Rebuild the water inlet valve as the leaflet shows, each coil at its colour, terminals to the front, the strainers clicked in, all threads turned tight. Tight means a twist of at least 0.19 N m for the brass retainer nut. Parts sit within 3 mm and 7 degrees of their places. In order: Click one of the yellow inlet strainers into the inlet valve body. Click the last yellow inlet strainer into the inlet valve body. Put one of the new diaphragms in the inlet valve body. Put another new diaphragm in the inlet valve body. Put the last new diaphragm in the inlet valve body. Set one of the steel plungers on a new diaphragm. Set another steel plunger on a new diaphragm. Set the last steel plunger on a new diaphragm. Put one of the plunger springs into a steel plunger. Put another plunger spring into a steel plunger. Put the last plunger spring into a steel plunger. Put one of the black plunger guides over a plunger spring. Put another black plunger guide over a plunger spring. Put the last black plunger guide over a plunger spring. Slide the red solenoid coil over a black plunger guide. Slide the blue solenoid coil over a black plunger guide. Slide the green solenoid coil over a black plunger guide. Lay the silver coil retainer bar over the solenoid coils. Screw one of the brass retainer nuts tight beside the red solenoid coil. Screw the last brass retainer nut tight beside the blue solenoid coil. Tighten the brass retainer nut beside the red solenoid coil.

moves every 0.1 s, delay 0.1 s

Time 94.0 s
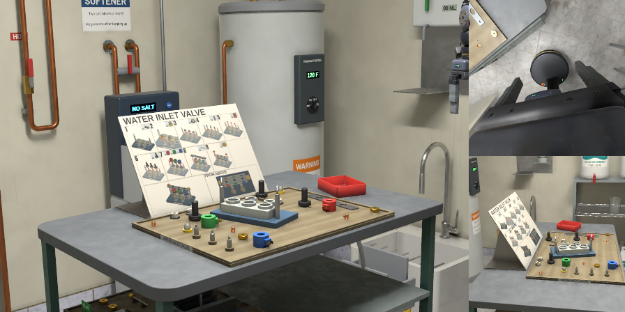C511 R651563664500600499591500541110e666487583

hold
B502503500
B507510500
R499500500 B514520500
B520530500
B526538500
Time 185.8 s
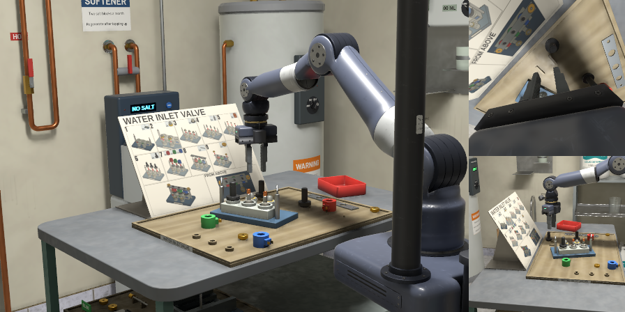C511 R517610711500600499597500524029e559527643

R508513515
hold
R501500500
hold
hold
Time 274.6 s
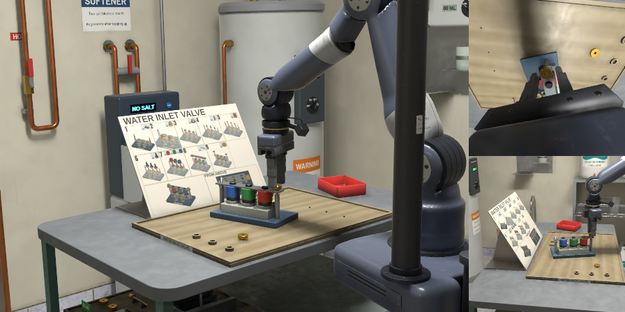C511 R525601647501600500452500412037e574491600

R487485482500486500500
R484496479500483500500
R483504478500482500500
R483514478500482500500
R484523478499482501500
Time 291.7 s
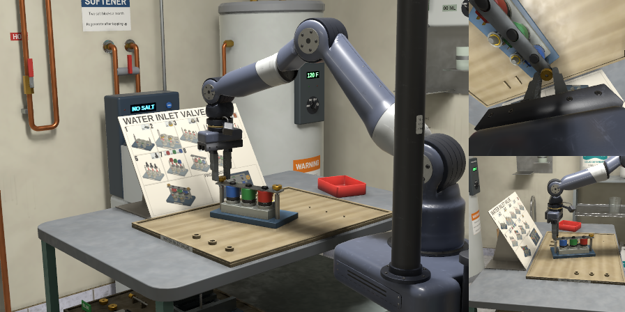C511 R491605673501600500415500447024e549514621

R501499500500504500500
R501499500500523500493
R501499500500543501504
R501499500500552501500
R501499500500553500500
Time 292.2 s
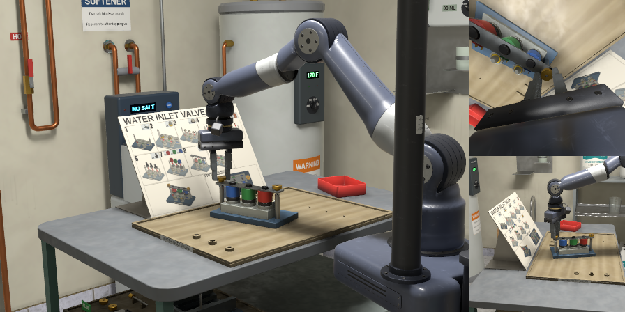C511 R491605673500600499400500499024e549514621

R501499500500553500500
R501499500500554500500
R501499500500555500500
R501499500500554500500
R501499500500554500500
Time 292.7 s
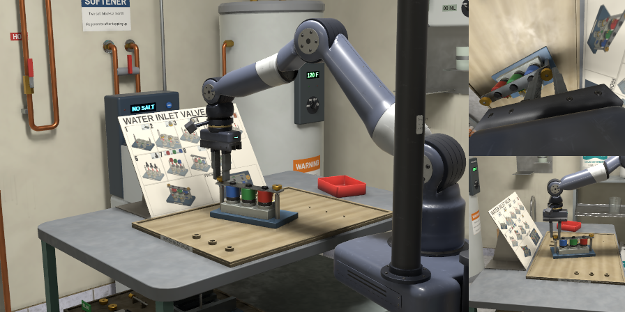C511 R491605673501600499447501585024e549514621

R500499500500553500500
R500499500500555500500
R500499500501554501500
R500499500501553501500
R500499501500554501500
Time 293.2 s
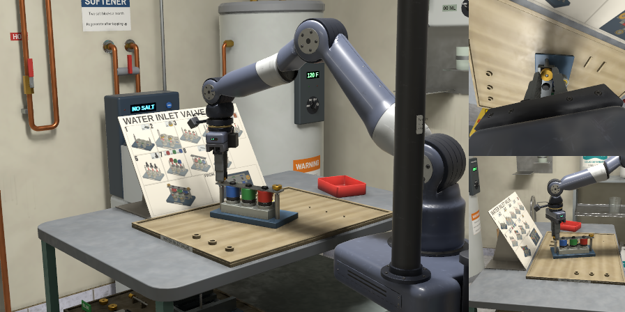C511 R491605673501600499545500589024e549514621

R500499501500554500500
R500498501500554500500
R501498501501554501500
R501498501501554501500
R501498501501554500500
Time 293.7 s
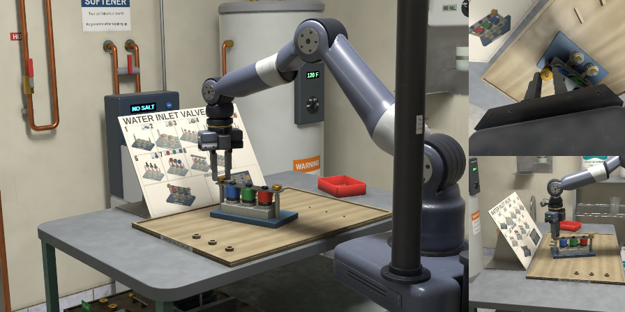C511 R491605673501600499600499508024e549514621

R501498501501554500500
R501498501501554501500
R501498501500554501500
R501498501500554500500
R501498501500554500500
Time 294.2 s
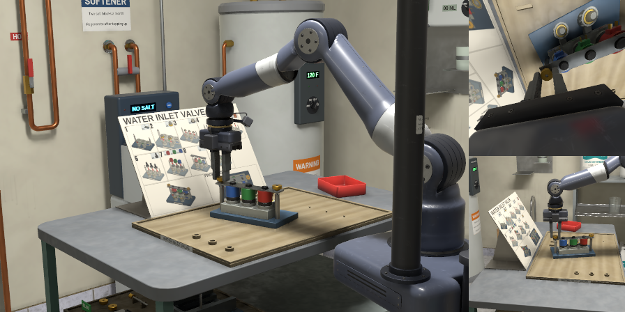C511 R491605673501600499558499419024e549514621

R501498501501554500500
R502498501501555500500
R502498500501554500500
R502498500501550500500
R502498500500531500500
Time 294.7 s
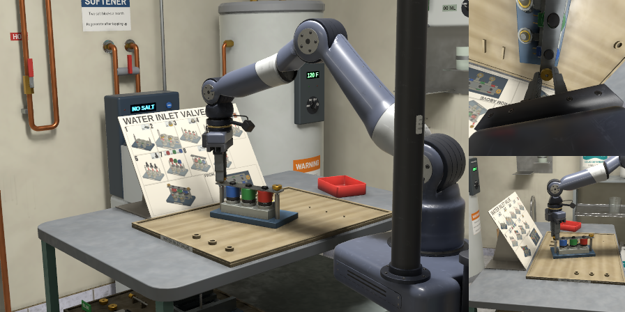C511 R491605673501600499463500407024e549514621

hold
R501498500500502500500
hold
hold
R502498500501500501510
R502498500501500501508
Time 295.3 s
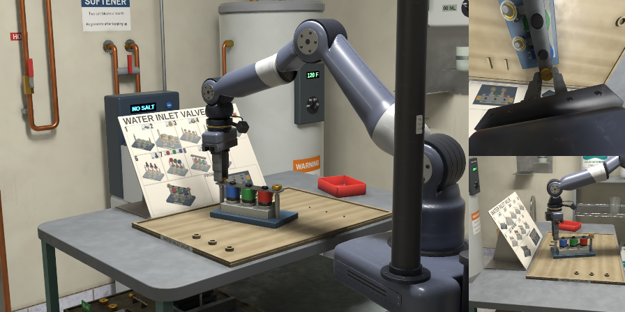C511 R491605673501600499453500412024e549514621

hold
hold
R501500499500496500500
R501500499500475500500
R501499500500453500500
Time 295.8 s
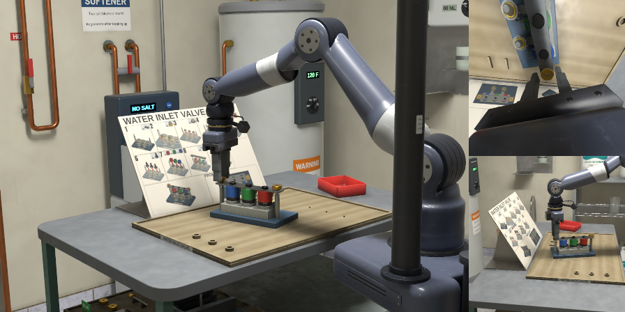C511 R491605673500600500460500408032e549514621

R501499500500443500500
R501499499500442500500
R501499499500443500500
R502499500500442500500
R502499500500442500500
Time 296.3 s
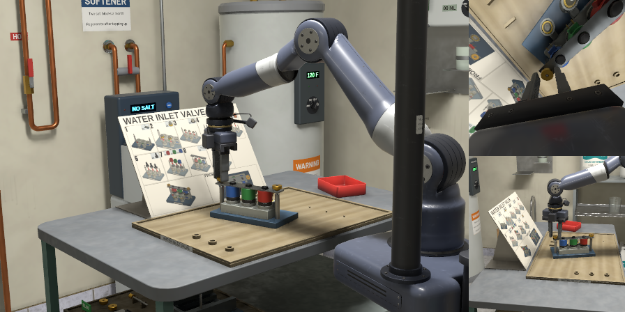C511 R490605673500600500561500420032e549514621

R501499499500442500500
R501499499500442500500
R501499500500441500500
R502499500500441500500
R502499499500442500500
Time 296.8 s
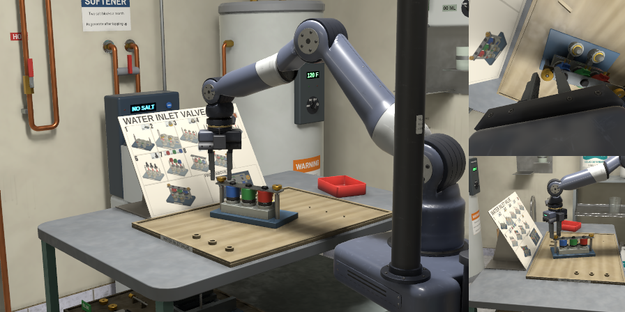C511 R490605673500600499598500519032e549514621

R502499499500442500500
R501499500500443500500
R501499500500441500500
R501499499500441500500
R502499499500442500500
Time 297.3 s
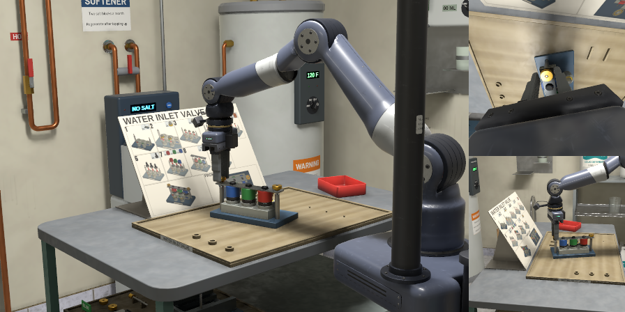C511 R491605673501600499527501596032e549514621

R502499500501442500500
R501499500501442500500
R501499499500442500500
R501500499500442500500
R501500500500442500500
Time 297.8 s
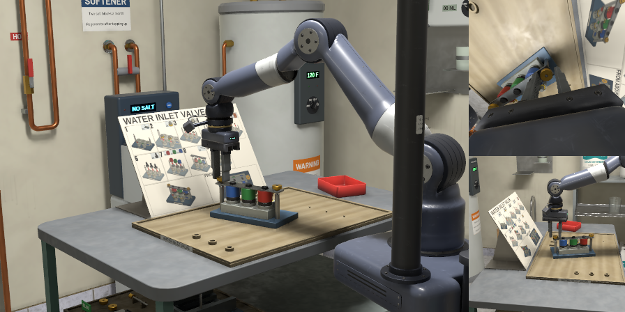C511 R491605673501600500426501567032e549514621

R501499500500442500500
R502499500500443500500
R502499499500442500500
R501499499500445500500
R501499500500466500500
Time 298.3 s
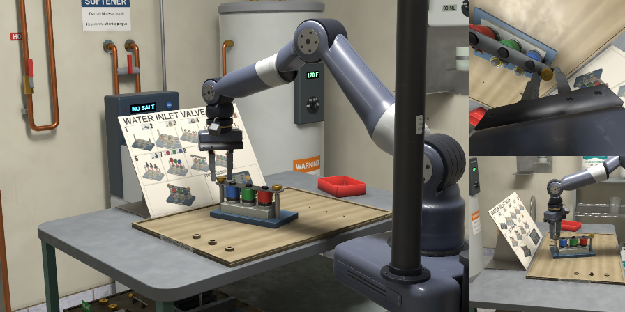C511 R491606673501600500406501465032e549514621

hold
hold
R501498499500500501500
hold
hold
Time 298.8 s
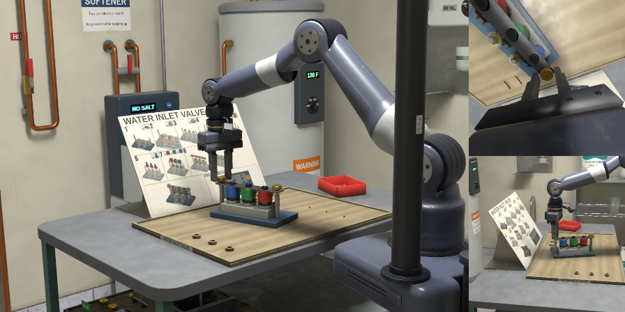C511 R490605673500600500416500446032e549514621

R502500500500500500486
hold
hold
hold
hold
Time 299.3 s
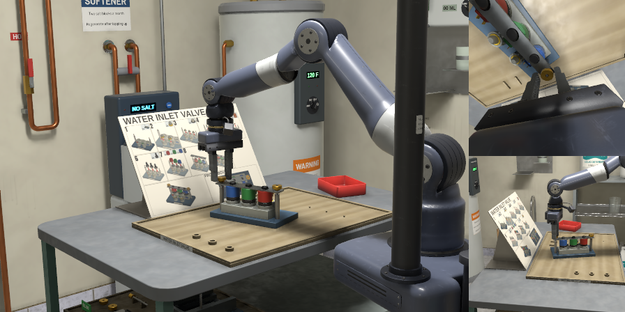C511 R491606673500600499416500446027e549514621

hold
hold
hold
R501499499500504500493
R501499499500523500504
R501499499500543500500
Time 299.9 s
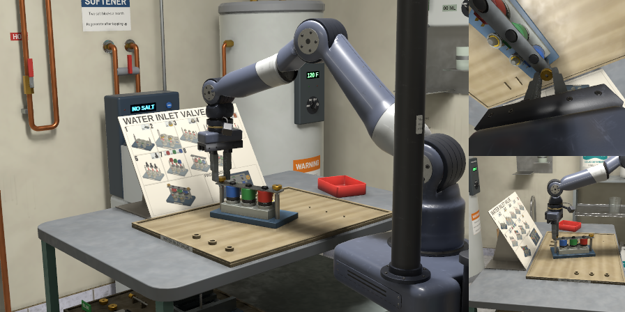C511 R491606673500600499409500460024e549514621

R501498500500553500500
R501498500500554500500
R501498500500553500500
R501498499500553500500
R501498500500554500500
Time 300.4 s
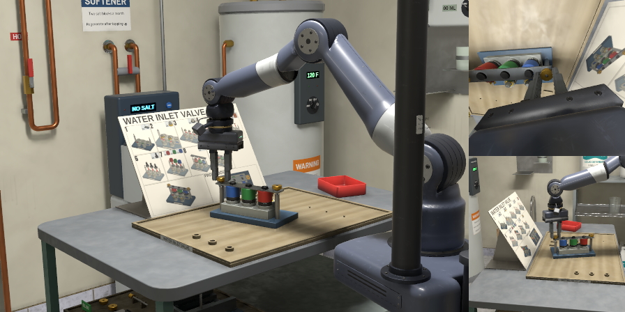C511 R491606673500600499417501556024e549514621

R501498500500554500500
R500498500500554500500
R500498500500554500500
R500498500500555501500
R500498500500554501500
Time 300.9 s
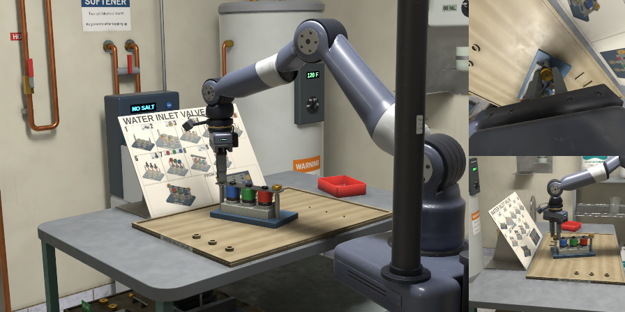C511 R491606673501600499506501600024e549514621

R500498500500554501500
R500498501501554500500
R500498501501554500500
R500498501501554501500
R500498501501554501500
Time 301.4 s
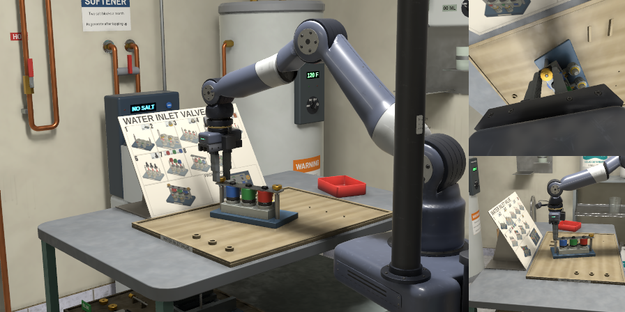C511 R491606673501600499589499546024e549514621

R501498501500554501500
R501498501500554501500
R501498501501554500500
R501498501501554500500
R501498501501554500500
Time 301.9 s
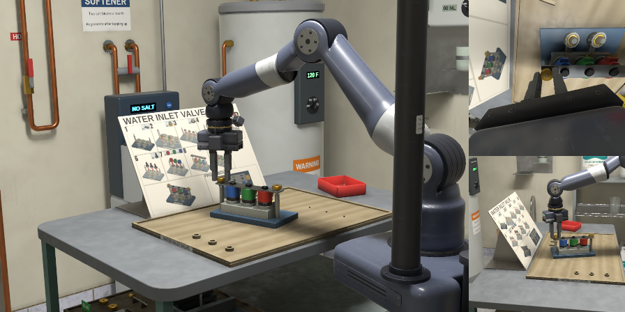C511 R491606673501600499586499448024e549514621

R501498501500554501500
R501498501500554501500
R502498501501554500500
R502498501501554500500
R502498500500553500500
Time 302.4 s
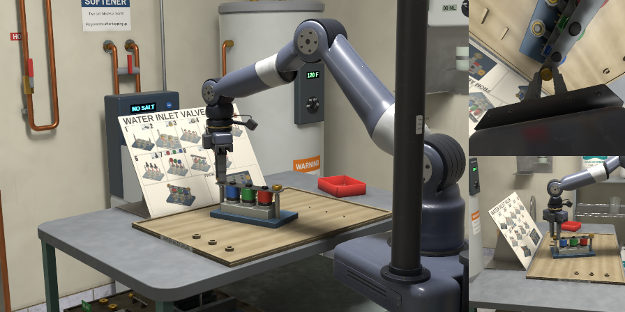C511 R490606673501600499500499400024e549514621

R502498500500550500500
R502498500500531500500
R502498500500511500500
hold
hold
